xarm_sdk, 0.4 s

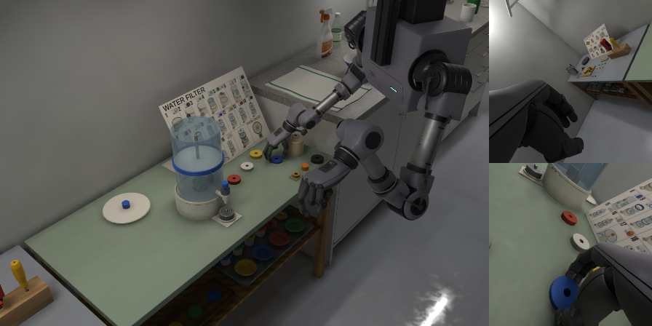R 251 -461 15, 0 0 -100, 100 -1 0, 47, tips 14 16 124, 23 79 125, 5 79 125, -11 40 62, -27 38 56. L 495 360 437, 25 26 -93, -97 -1 -26, 24, tips 15 -27 124, 22 -67 126, 5 -66 125, -11 -40 66, -27 -38 59. Base. Camera 945 1213 1245, -25 -78 -57, -95 33 -3
right.set_servo_cartesian([251.1, -461.2, 14.7, 179.8, 0.0, 89.4])
right.set_gripper_position(420)
right.move_thumb(14.1, 16.4, 124.3)
right.move_index(23.4, 79.1, 125.3)
right.move_middle(5.0, 78.7, 125.1)
right.move_ring(-11.4, 40.1, 61.8)
right.move_little(-27.1, 37.5, 56.5)
left.set_servo_cartesian([494.6, 360.2, 437.0, -164.4, 14.3, -85.6])
left.set_gripper_position(216)
left.move_thumb(15.0, -26.9, 124.5)
left.move_index(22.2, -66.6, 125.8)
left.move_middle(5.0, -66.1, 125.2)
left.move_ring(-11.3, -40.3, 65.9)
left.move_little(-27.1, -37.8, 59.4)
base.move(0.0, 0.0, 0.0)

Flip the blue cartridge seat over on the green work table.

right.set_servo_cartesian([272.1, -454.7, 54.9, 180.8, -0.4, 88.9])
right.set_gripper_position(286)
right.move_thumb(18.3, 50.3, 114.8)
right.move_index(21.9, 58.9, 121.8)
right.move_middle(5.0, 60.9, 120.6)
right.move_ring(-11.4, 40.6, 57.9)
right.move_little(-27.1, 37.5, 53.8)
left.set_gripper_position(217)
left.move_thumb(15.1, -27.0, 124.5)
left.move_index(22.3, -66.7, 125.8)
left.move_middle(5.0, -66.2, 125.1)
left.move_ring(-11.4, -40.5, 65.5)
left.move_little(-27.3, -37.7, 59.5)
base.move(0.1, 0.1, 0.0)
